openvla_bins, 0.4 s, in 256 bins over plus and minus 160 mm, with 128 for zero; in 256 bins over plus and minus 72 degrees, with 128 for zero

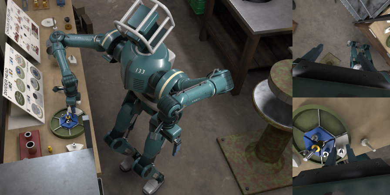R -400 60 1792, -4 68 73, -6 -73 68, 30. L 65 171 1229, -5 68 73, -69 -55 47, 110. Base. Camera 1426, 4 -68 -73

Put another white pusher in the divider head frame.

128 124 123 128 128 128 77 128 128 128 128 128 128 255 128 128 128
